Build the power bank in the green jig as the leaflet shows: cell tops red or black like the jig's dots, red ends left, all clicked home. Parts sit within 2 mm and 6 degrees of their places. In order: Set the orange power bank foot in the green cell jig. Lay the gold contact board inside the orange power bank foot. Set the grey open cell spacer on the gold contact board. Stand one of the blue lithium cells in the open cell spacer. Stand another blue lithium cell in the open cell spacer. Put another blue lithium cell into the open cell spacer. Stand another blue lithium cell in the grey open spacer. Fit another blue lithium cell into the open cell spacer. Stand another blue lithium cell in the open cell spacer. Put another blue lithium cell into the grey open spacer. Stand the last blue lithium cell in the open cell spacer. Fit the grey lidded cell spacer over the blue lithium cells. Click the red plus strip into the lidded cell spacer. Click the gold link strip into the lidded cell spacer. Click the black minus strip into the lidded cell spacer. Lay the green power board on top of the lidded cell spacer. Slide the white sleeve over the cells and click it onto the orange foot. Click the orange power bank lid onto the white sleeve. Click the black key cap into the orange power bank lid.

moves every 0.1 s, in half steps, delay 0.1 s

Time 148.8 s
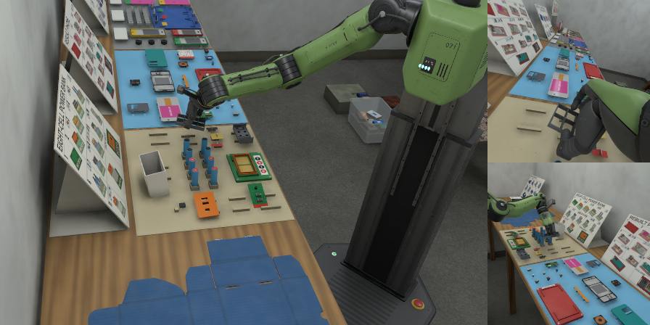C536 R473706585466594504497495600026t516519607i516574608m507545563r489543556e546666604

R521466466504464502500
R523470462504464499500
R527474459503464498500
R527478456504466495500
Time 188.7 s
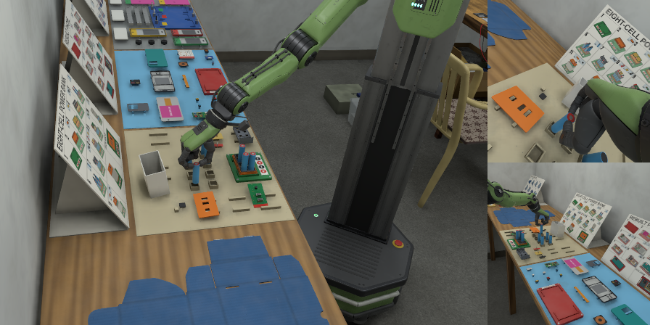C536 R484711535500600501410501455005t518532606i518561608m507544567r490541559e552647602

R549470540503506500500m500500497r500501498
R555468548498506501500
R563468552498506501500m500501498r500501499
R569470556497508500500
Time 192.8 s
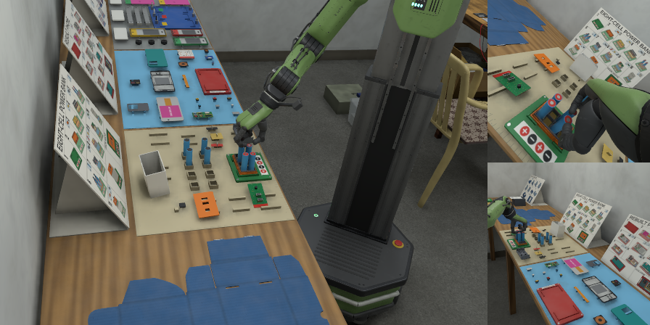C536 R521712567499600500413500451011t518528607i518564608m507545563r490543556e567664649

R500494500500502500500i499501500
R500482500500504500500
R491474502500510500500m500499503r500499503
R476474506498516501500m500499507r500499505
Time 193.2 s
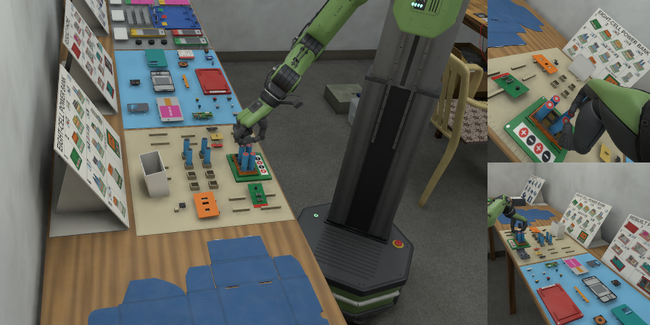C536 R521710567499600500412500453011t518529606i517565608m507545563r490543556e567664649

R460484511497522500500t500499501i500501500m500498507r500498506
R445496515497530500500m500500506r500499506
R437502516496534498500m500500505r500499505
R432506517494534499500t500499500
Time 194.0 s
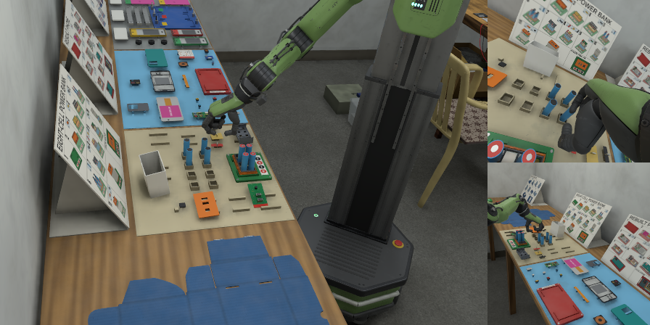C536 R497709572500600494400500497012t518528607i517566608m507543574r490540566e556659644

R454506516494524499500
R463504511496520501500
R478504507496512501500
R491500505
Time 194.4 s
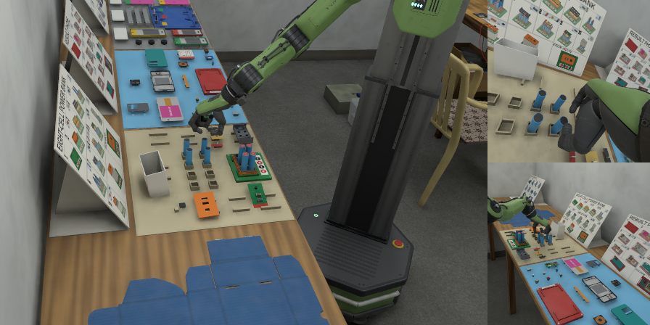C536 R488711575499599490401500515012t518528607i517566608m507543574r490540566e552657640

hold
hold
hold
R500510497500496500500
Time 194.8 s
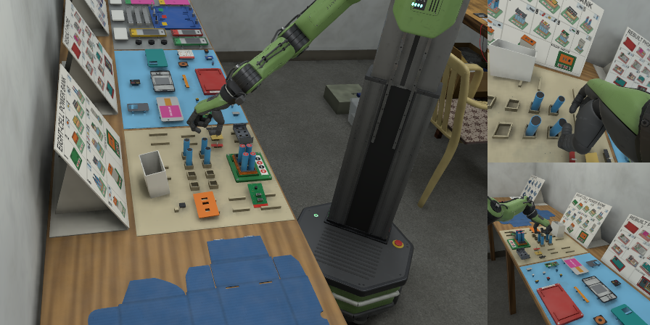C536 R488711575498599489401500515012t518528607i517566608m507543574r490540566e552656641

R501522494500490500500
R501524494500490500500
R500522497500492500500
R500518500500494500500
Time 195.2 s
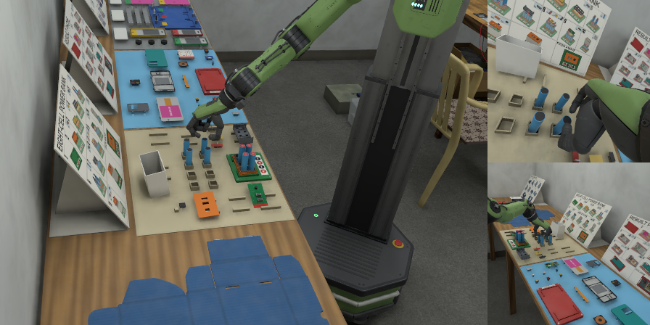C536 R488715574499599489400500510012t518528607i517566608m507543574r490540566e553657640

R500514500500496500500
hold
R500500500500498500500
Rt500505500i501495500
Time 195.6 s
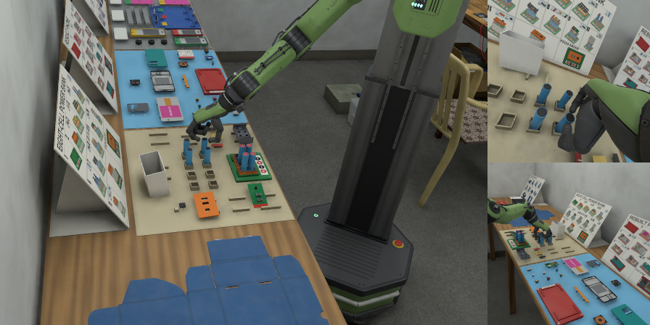C536 R488718574499599489400500507012t518528607i517566608m507543574r490540566e553657640

hold
Ri501495500
Rt500501500i501495500
Rt500500499i500498499
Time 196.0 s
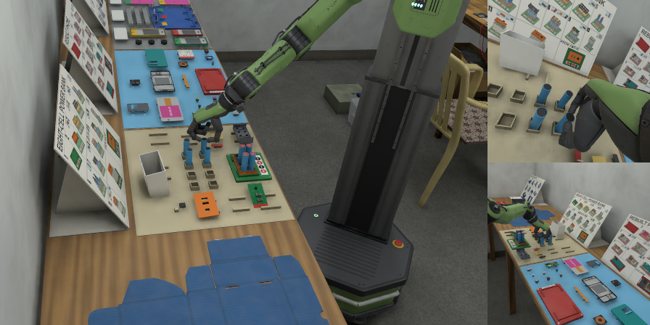C536 R487718574499599489400500506006t518531607i518562608m507543574r490540566e553657640

Rt500503497i500496497m500500498r500500498
R502498499t500506496i500494496m500500497r500500497
R502488499500504500500m500500497
R503476500500508500500t500506498i501493497m500500497r500500497
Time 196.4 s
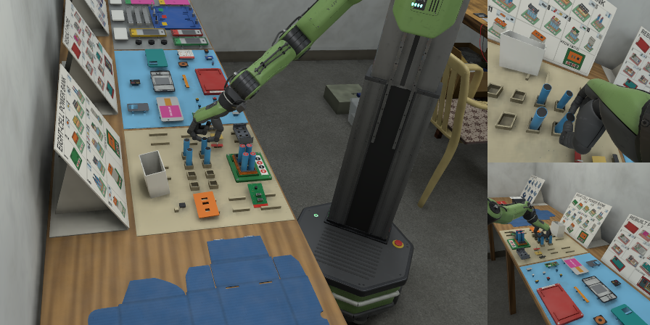C536 R488717574499599490400500507005t518532606i518561607m507543572r490540563e553657640

R509460495m500500497r500500497
R521448488501502502500m500500497
R544442478501492502500m500500497r500500497
R564444471503484500500
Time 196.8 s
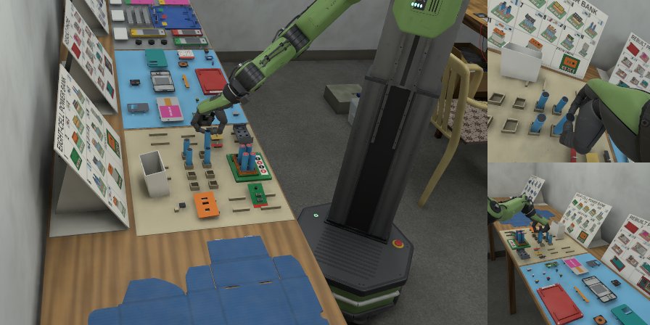C536 R491708573498599490400499509005t518532606i518561608m507543568r490540560e552657641

R569452469502480499500m500500497r500501497
R565460470499482498500
R550472474499486498500
R535480480499488498500m500501498r500501499
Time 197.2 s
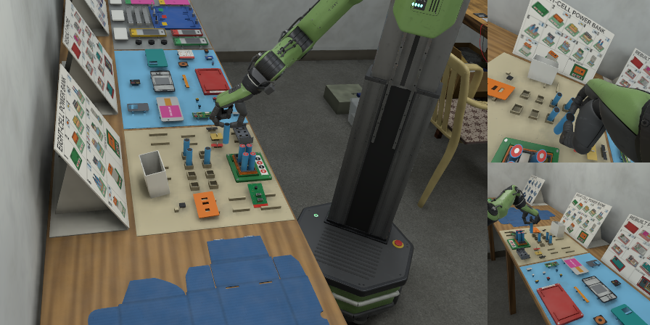C536 R505698566500599490400499496005t518532606i518561608m507543565r490541557e555659643

R521490488
hold
Rm500501499r499501499
hold
R503500498500498500500
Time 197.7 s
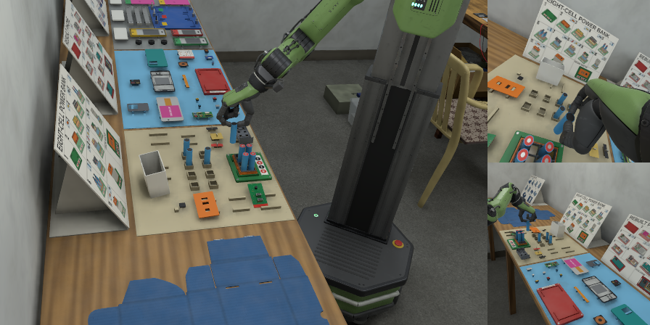C536 R508696565501599489400500492005t518532606i518561608m507544563r490542556e557660642

R520500490498488501500
R536498485497480502500
R539498482498480501500
R533502484498482501500
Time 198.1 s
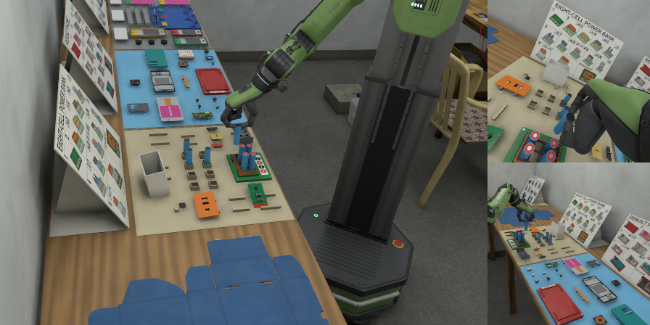C536 R512696563501599488401499484006t518532606i518561608m507545563r489543556e559661643

R521508488500486500500
R512516493500492500500
R505526496499494498500
R502536499500492500500
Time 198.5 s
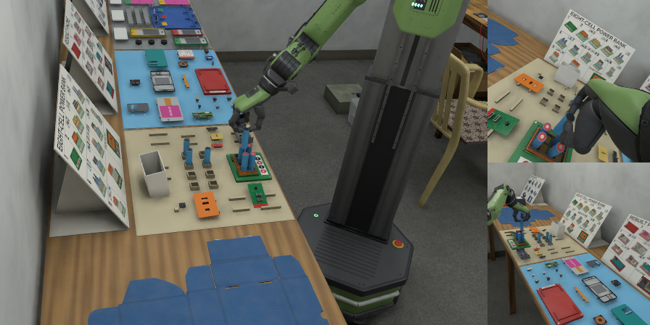C536 R517697560502599488404499473006t518532606i518561608m507545563r489543556e562663643

R500540500500492500500
R500542500500492500500
R500538500500492500500
R501530502500494500500
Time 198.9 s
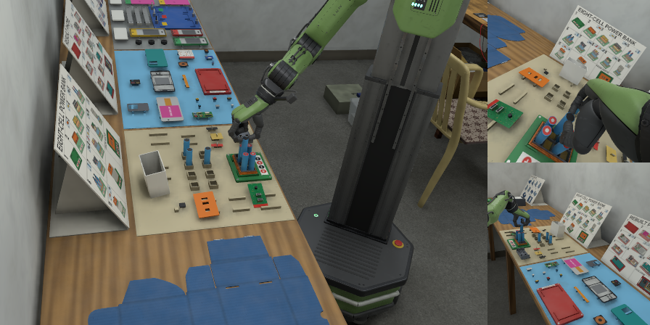C536 R517706560503599488405499468006t518532606i518561608m507545563r489543556e564664644

R501520502500496500500
R500514500
R500512500498498501500
R500510500498498501500
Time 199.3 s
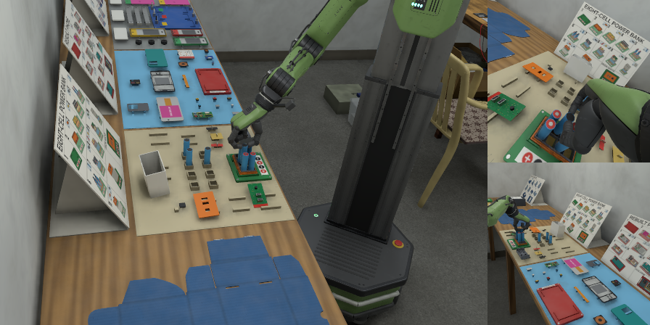C536 R517711560503599489406499465006t518532606i518561608m507545563r489543556e566664644

R500506500500498500500
R502502499
hold
hold
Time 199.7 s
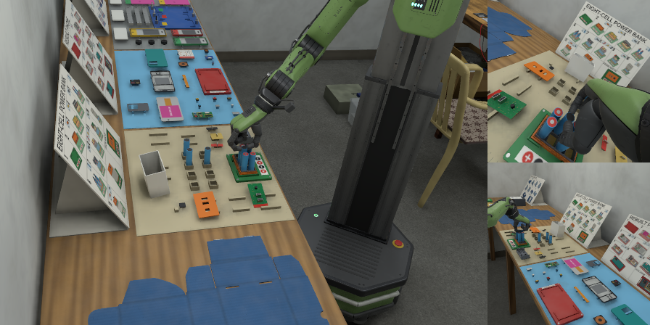C536 R517713560503599488407499463006t518532606i518561608m507545563r489543556e566665645

hold
R500502500
R500506500t501504498i501494497
Rt500501499i500498499
R500500500498500501500t500499500i500501500
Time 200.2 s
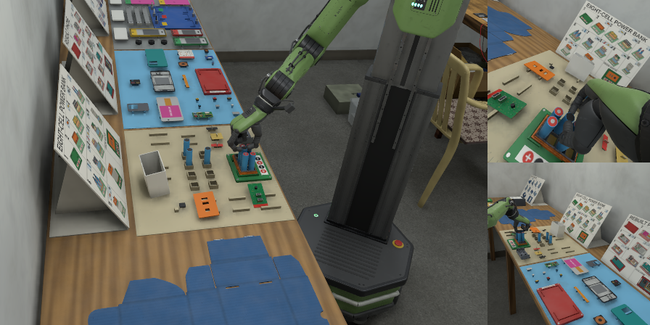C536 R517713560503599488407499463006t518532606i518561608m507545563r489543556e566665645

Rt500497500i500502500
Rt500496502i500503500
Rt500497501
Rt500499500i500502500m500499503r500499502
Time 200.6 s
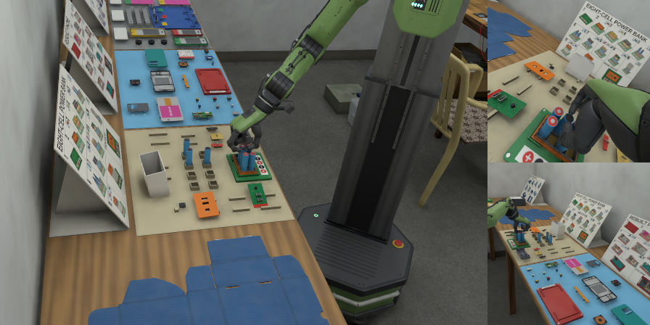C536 R517714560503599488407498463009t518530607i518563608m507545563r489543556e566665645

Rm500499506r501498506
R500500500500500500500r501497507
R500492500m500500506r501498506
R500480500500502500500m500500506r500500505
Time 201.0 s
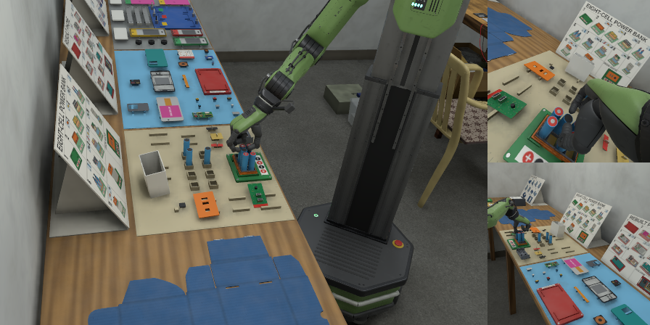C536 R517714560503599488407498463011t518529607i518565608m507544568r490541561e566665645

R490474500504502502500r500500503
R477474500509498505500t499499500i499501500
R460482498515492509500m500500501r500500501
R446496499519488511500
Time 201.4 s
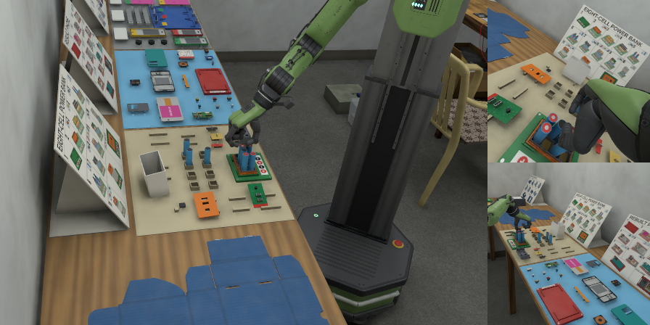C536 R515709560501600491407497463011t518528607i518565608m507544573r490540565e564664644

R436504499523486510500
R436508499523486510500
R439508499521486507500
R446508502518488507500
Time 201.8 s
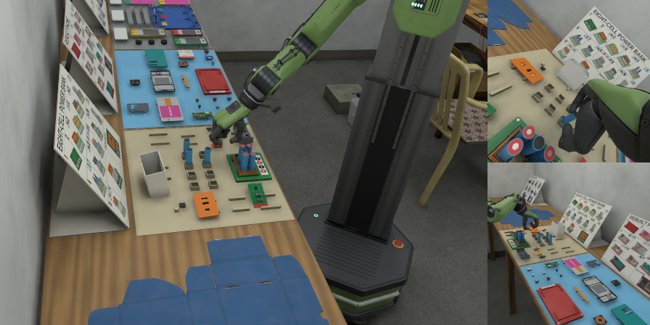C536 R502709561494600506411497454012t517528607i517566608m507544574r490540566e558661636

R456508502514490505500
R467506503510492503500
R481502502
hold
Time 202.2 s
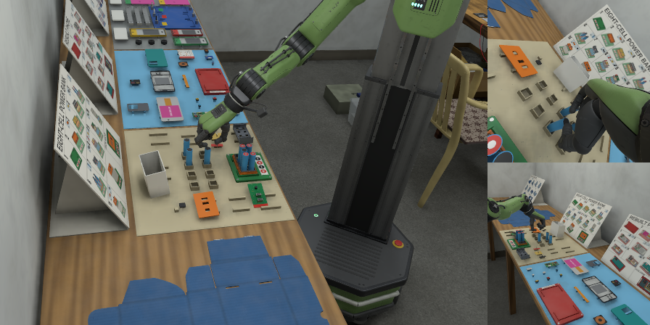C536 R492711561489598517415500447012t517528607i517566608m507544574r490540566e555658630

R500498500500500500500
hold
R500500500
R498510504
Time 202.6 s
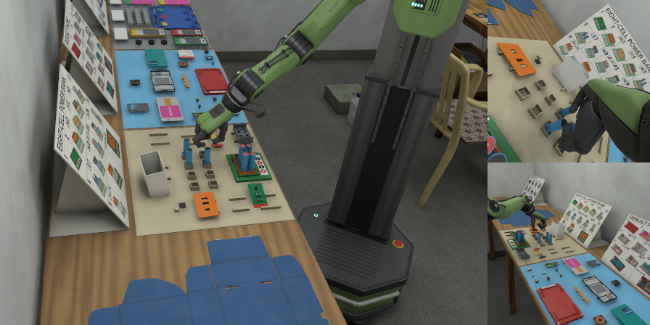C536 R491711561489598518415500447012t517528607i517566608m507544574r490540566e555658630

R496520508500498500500
R498524507
R500522503500496500500
R500518500500496500500
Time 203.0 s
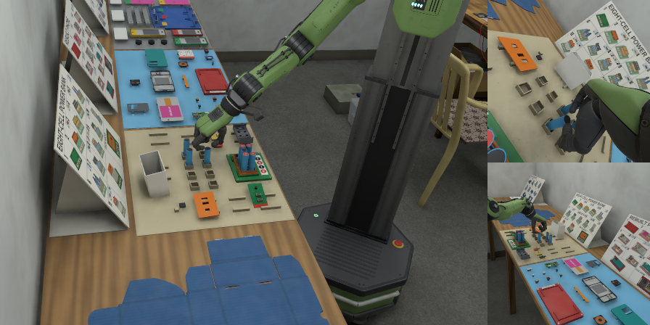C536 R490715562489598518416500446012t517528607i517566608m507544574r490540566e555658630

R502514499
R502506499500498500500
hold
hold
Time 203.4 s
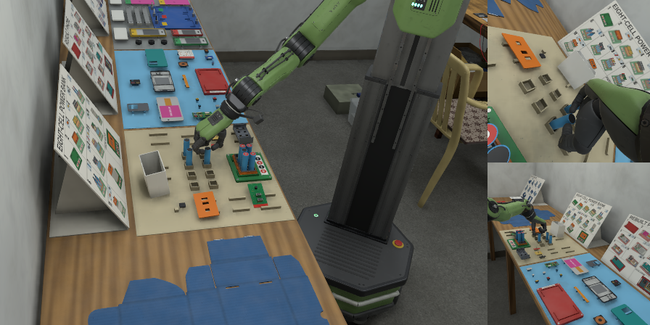C536 R491718562489598517417500444012t517528607i517566608m507544574r490540566e556659630

Rt501504500i501495500
Rt501505500
Ri501494500
Rt500503500i501494500
Rt500499499i500498499
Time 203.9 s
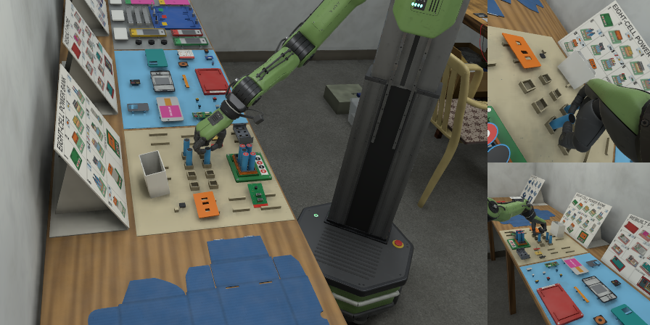C536 R490718562488598517417500444007t518531607i518562608m507544574r490540566e556659630

Rt500502498i500496497m500500498r500500498
Rt501505497i501495496m500500497r500500497
Rt500506497m500500497
R500498500t500507497i501493497m500500497r500500497
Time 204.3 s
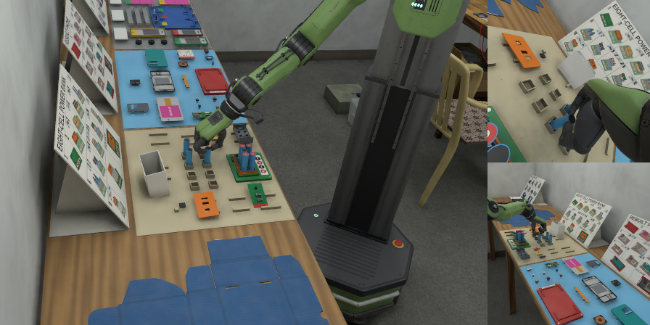C536 R490718562488598517417500444006t518531606i518560608m507544572r490540564e556659630

R500490500500502500500i501492497m500500497r500500497
R502478499500504500500t500504498i501494498m500500497
R504464499500506500500t500502499i501496498m500500497r500500497
R510452503500506500500m500500497
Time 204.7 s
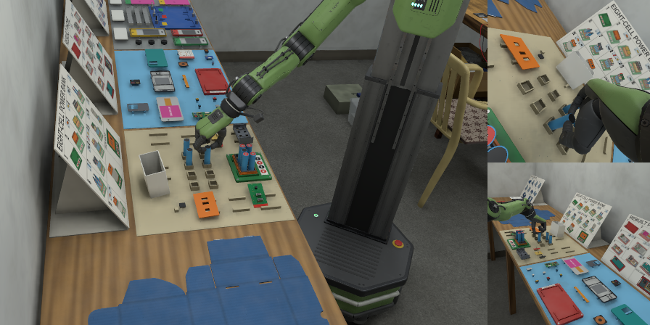C536 R490715562489598518416500445005t518532606i518560608m507544568r490540561e555658630

R526444510501506502500i501495498r500501498
R543442517500506500500t500503498i501494497
R549446518500506500500t500504498m500501498r500501499
R548456516500504500500t500505498i501493497r500501498
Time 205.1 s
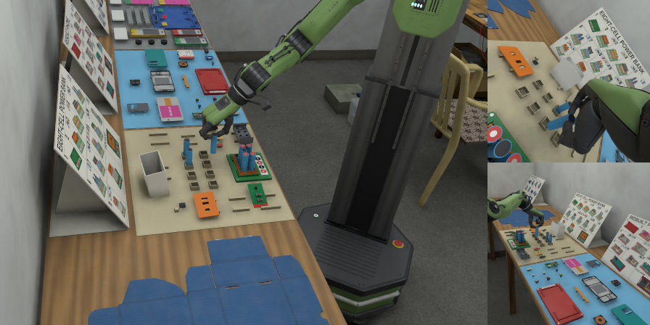C536 R496704564489598518414500449005t518532606i518560608m507544566r490541558e555658635

R538468513500504497500t500506497i501492496m500501498
R527478509
R515488503r499501499
R506496501500500500500
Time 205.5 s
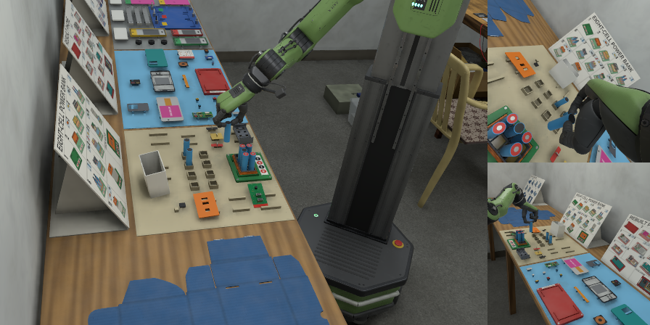C536 R504696567490598518412500452006t518532607i518560608m507545563r490542557e555659640

hold
hold
R522500506500494500500t500503498i501495497
R540498512498488501500t500502499i501496498m500500501r501500501
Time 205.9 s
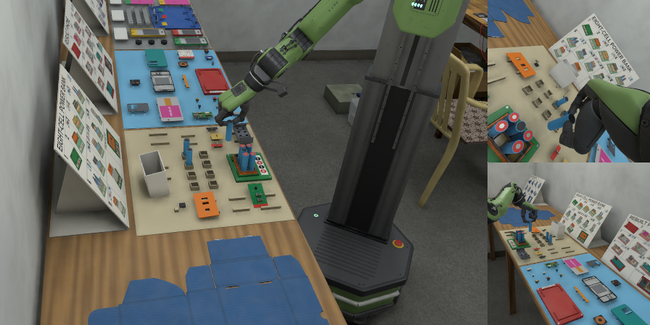C536 R505696568490598518413500451006t518532607i518560608m507545563r489543556e555659640

R542498515498488501500m500499502r501499502
R534500511500490500500
R522508506500492500500
R511516501500492500500
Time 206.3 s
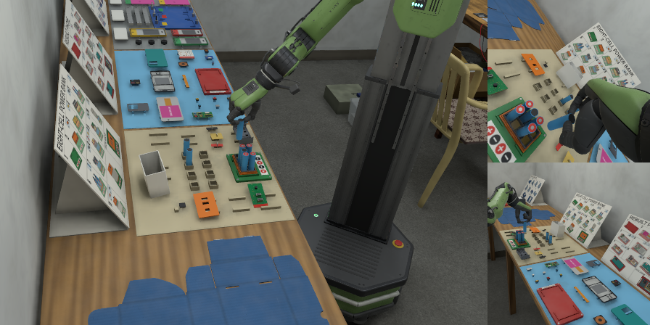C536 R513696570487598517417499444005t518532607i518560608m507544565r490542558e558660647

R506526498500492500500
R503536500502492499500i501495497
R501542502500490500500t500503498
R502542499500488500500
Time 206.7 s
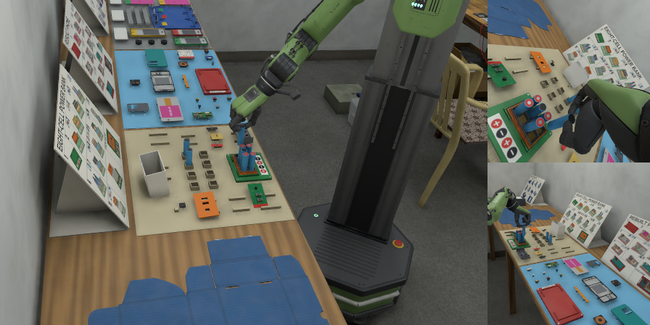C536 R514702571487598516421499439005t518532607i518560608m507544565r490542558e561661649

R502536499500490500500
R500530500500492500500m500500499
R500522500
R500516500499496498500
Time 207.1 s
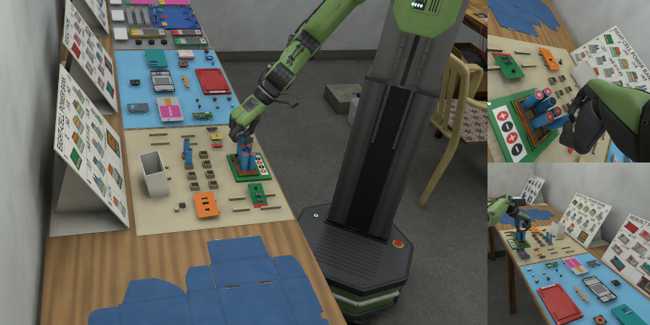C536 R514710571485598516425499434005t518532606i518560608m507544565r490542558e563662650

R502512499
R502510499500498500500
R500506500500498500500
hold
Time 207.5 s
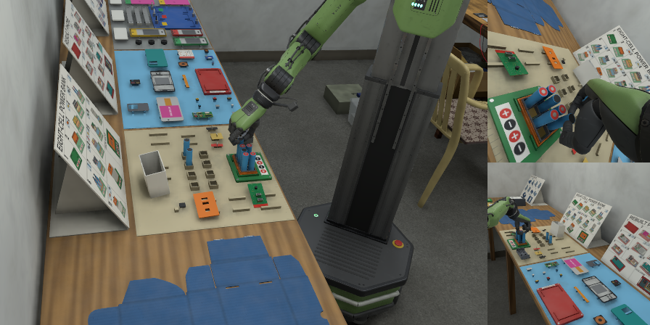C536 R514712570485598515426499432005t518532606i518560608m507544564r490542558e564663650

hold
hold
R501504502500498500500
R501508502
R502508499500498500500
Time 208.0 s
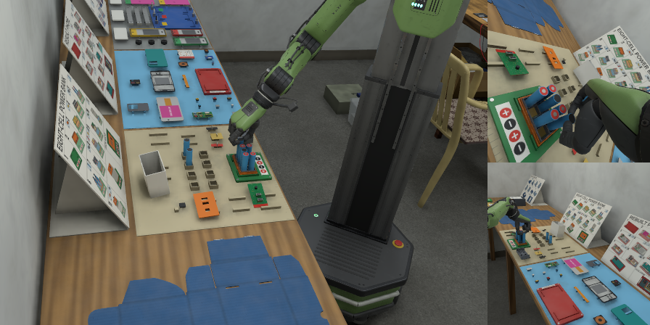C536 R514713570485598515427499432005t518532606i518560608m507544564r490542558e564663650

R502508499500498500500t500502499i501496498r500500499
Rt500501500i500499500r500500499
Rt500499500i500501500r500500501
Rt500497500i500502500r500500501
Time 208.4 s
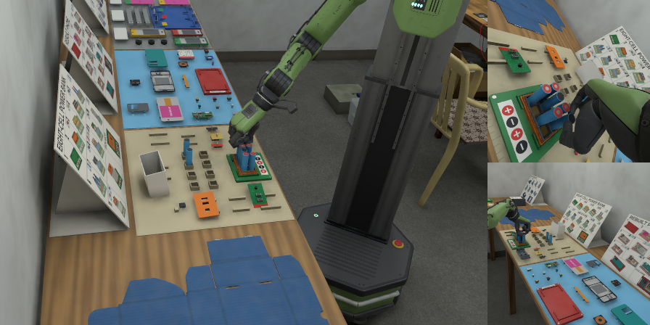C536 R514715571485598515428499431005t518532606i519560608m507544564r490542557e565663650

Rt500496501i500503499
Rt500497500
Rt500499500i499503500m500500502r500499501
Rm500499506r500499504
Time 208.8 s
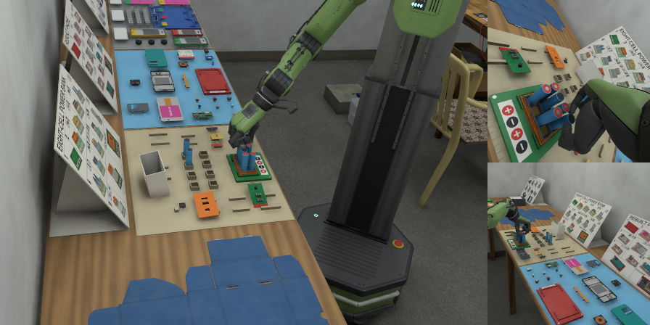C536 R514715571485598515428499431011t518528607i518564608m507544564r490542558e565663650

R500498500m500499507r500499505
R500488500500502500500m499500506r500499506
R497478500498506501500m499500504
R482472493497510500500m500500503
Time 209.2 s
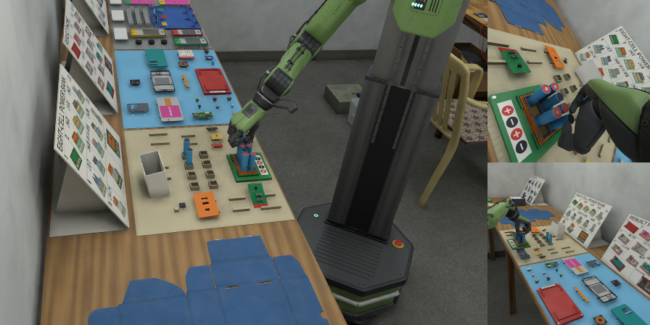C536 R514714571485598515427499431011t518528607i518565608m507543571r490541563e564663650

R466474489496518501500m500500502r500500501
R447484483493524498500
R430494478492530496500
R426500476491532495500
